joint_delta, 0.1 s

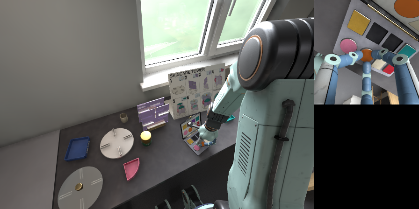R joints 33 16 133 14 23 33, 260 -194 26, -1 0 -100, 18 -98 0, 19, tips 0 -17 146, 17 9 146, -14 8 146. Torso joints 166. Base. Camera 54 176 669, 64 -29 -71, -41 -91 0

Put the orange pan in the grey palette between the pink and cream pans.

R500500500500500500506t500495500i503502501m496503501 B500500500
